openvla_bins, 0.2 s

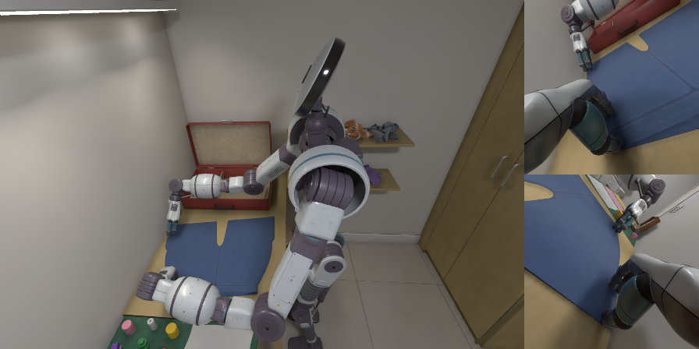R -518 316 1432, -26 84 48, 6 51 -86, 52, tips 21 22 153, 30 94 154, 6 94 154. L -400 522 1117, 5 82 57, 22 55 -81, 52, tips 21 -22 153, 30 -94 154, 6 -95 154. Base. Camera 1056, -6 -83 -56

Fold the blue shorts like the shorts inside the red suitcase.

128 128 128 128 128 128 112 128 128 128 128 128 128 128 128 128 129 128 128 128 128 128 113 128 128 128 128 128 128 128 128 128 128 128 128
